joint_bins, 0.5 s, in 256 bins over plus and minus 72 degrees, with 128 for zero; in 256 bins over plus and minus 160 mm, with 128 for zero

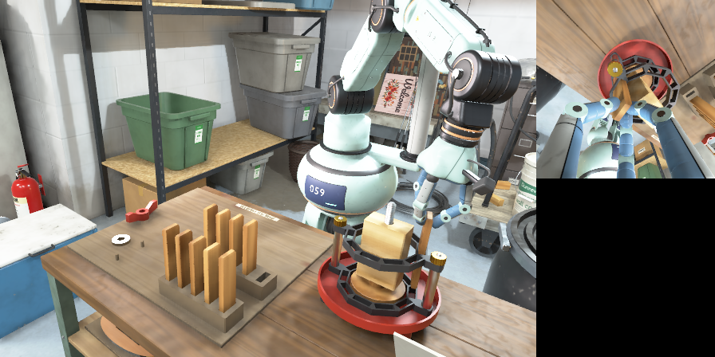R joints -44 41 68 -10 73 119, 453 389 219, 2 -14 -99, 31 -94 14, 6, tips 0 -17 145, 4 5 145, -7 6 144. Torso joints 320. Base. Camera 1121 528 549, -74 -54 -39, -60 80 4

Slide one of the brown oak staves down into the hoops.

128 129 130 128 125 128 0 128 128 128 128 128 128 128 128 128 128 128 128 128
